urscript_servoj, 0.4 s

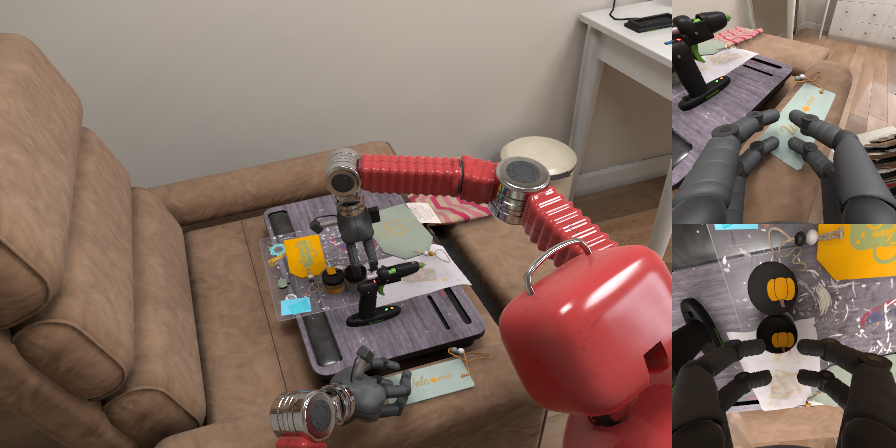R joints 136 41 -97 66 97 -101 77, 729 -358 125, -9 -7 -99, 61 -79 0, 31, tips 18 -26 132, 18 21 129, -18 21 129, -18 -21 129. L joints 85 19 -46 108 94 -74 55, 534 -103 125, -23 -84 -49, -96 27 -1, 9, tips 18 13 146, 18 -13 147, -18 -13 147, -18 13 147. Torso joints 6. Camera 237 512 990, 43 -67 -60, -87 -49 -7
servoj([2.3747, 0.7187, -1.6964, 1.1587, 1.6886, -1.7576, 1.3500]) # right
rq_move(193) # right
set_thumb([0.018, -0.026, 0.132]) # right
set_index([0.018, 0.021, 0.129]) # right
set_middle([-0.018, 0.021, 0.129]) # right
set_ring([-0.018, -0.021, 0.129]) # right
servoj([1.4769, 0.3262, -0.7990, 1.8764, 1.6406, -1.2996, 0.9539]) # left
rq_move(236) # left
set_thumb([0.018, 0.013, 0.146]) # left
set_index([0.018, -0.013, 0.147]) # left
set_middle([-0.018, -0.013, 0.147]) # left
set_ring([-0.018, 0.013, 0.147]) # left
set_torso([0.006])

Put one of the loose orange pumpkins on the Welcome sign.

servoj([2.3591, 0.7226, -1.6956, 1.1649, 1.6814, -1.7429, 1.3516]) # right
rq_move(183) # right
set_thumb([0.018, -0.026, 0.131]) # right
set_index([0.018, 0.026, 0.131]) # right
set_middle([-0.018, 0.026, 0.130]) # right
set_ring([-0.018, -0.026, 0.130]) # right
servoj([1.4796, 0.3280, -0.8037, 1.8765, 1.6353, -1.3056, 0.9564]) # left
set_middle([-0.018, -0.013, 0.146]) # left
